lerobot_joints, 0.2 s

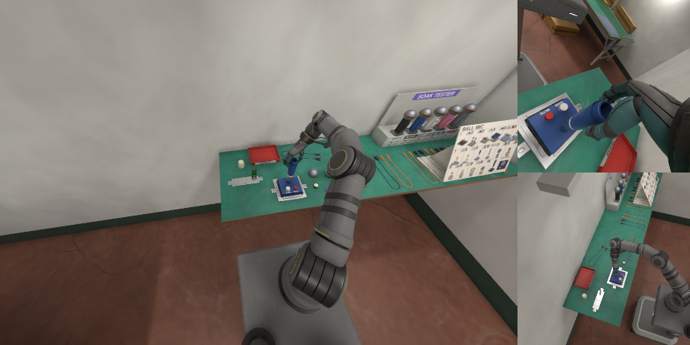R joints 40 58 33 57 4 89 -120, 513 -112 967, 0 0 -100, -23 97 0, 49, tips 13 8 105, 20 70 105, 5 70 106. Torso joints 591. Base. Camera 15 144 1557, 62 -12 -78, -18 -98 0
{"j1.pos": 39.9, "j2.pos": 58.3, "j3.pos": 33.1, "j4.pos": 57.2, "j5.pos": 3.9, "j6.pos": 88.8, "j7.pos": -120.0, "grip.pos": 61, "thumb_x.pos": 12.8, "thumb_y.pos": 7.9, "thumb_z.pos": 104.7, "index_x.pos": 20.1, "index_y.pos": 69.6, "index_z.pos": 105.0, "middle_x.pos": 5.0, "middle_y.pos": 70.3, "middle_z.pos": 105.6, "t1.pos": 590.8, "forward.pos": 0.0, "left.pos": 0.0, "turn_left.pos": 0.0}

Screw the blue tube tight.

{"j1.pos": 39.7, "j2.pos": 58.6, "j3.pos": 33.1, "j4.pos": 56.8, "j5.pos": 3.7, "j6.pos": 89.1, "j7.pos": -120.3, "grip.pos": 54, "thumb_x.pos": 12.8, "thumb_y.pos": 12.9, "thumb_z.pos": 104.7, "index_x.pos": 20.1, "index_y.pos": 64.6, "index_z.pos": 106.0, "middle_x.pos": 5.0, "middle_y.pos": 65.3, "middle_z.pos": 105.6, "t1.pos": 590.8, "forward.pos": 0.0, "left.pos": -0.1, "turn_left.pos": 0.0}
